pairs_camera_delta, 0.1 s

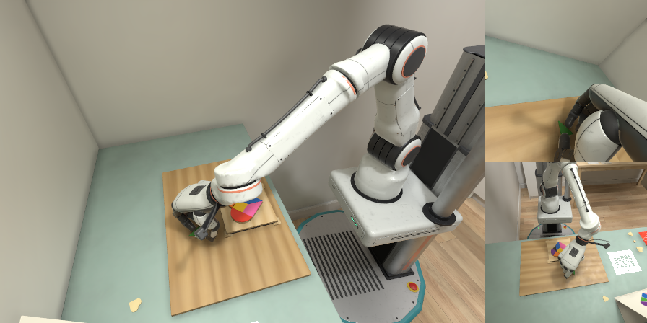R -123 197 736, 4 75 66, -84 -33 42, 4, tips 25 47 154, 25 84 156, 9 61 102, -14 57 90, -30 56 81. Base. Camera 649, -3 -75 -66

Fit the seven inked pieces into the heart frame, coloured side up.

position x=+0 y=-3 z=-2 grip=-4 thumb thumb_x=+0 thumb_y=+5 thumb_z=-2 index index_x=+1 index_y=-5 index_z=-2 middle middle_x=+0 middle_y=+0 middle_z=-5 ring ring_x=+0 ring_y=+0 ring_z=-4 little little_x=+1 little_y=+1 little_z=-4 | base forward=+0 left=+0 turn_left=+0.0
